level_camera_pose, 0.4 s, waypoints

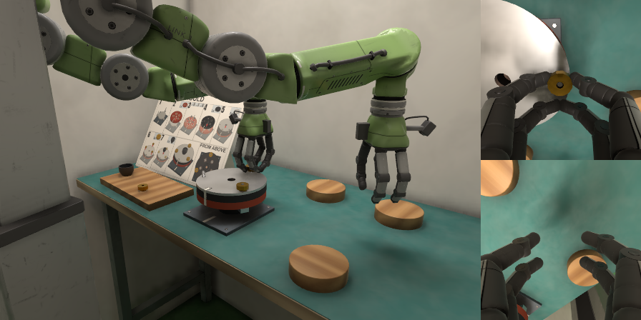R 268 266 629, 0 100 0, 3 0 -100, 49, tips 18 -33 147, 18 33 146, -18 33 147, -18 -32 147. L 34 299 871, -1 100 0, 72 1 69, 19, tips 19 16 145, 18 -19 146, -18 -6 141, -18 4 141. Base. Camera 406, -1 30 95, 100 2 0
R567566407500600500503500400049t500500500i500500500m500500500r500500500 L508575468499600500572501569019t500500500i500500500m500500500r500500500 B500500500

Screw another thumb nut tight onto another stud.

R567566407500600500503500400050 L505574466500600500598500482005t499476489i501537480m500523486r500479487
